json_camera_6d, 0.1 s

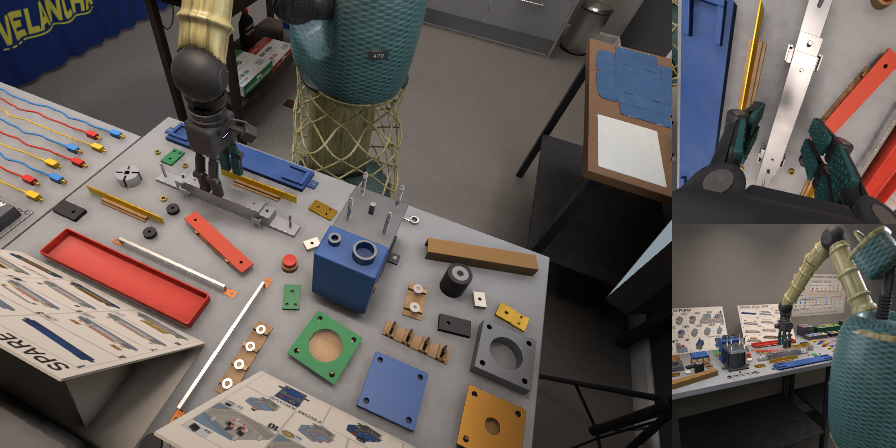R -239 -100 799, -9 62 78, -40 69 -59, 60. Base. Camera 668, 8 -62 -78
{"arm": {"position": [-0.239, -0.100, 0.799], "rotation": [0.910, 0.368, -0.190, -0.405, 0.694, -0.595], "gripper": 0.060}, "base": [0.000, 0.000, 0.000]}

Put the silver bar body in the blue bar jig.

{"arm": {"position": [-0.243, -0.084, 0.817], "rotation": [0.910, 0.367, -0.190, -0.405, 0.695, -0.594], "gripper": 0.060}, "base": [0.000, 0.000, 0.000]}
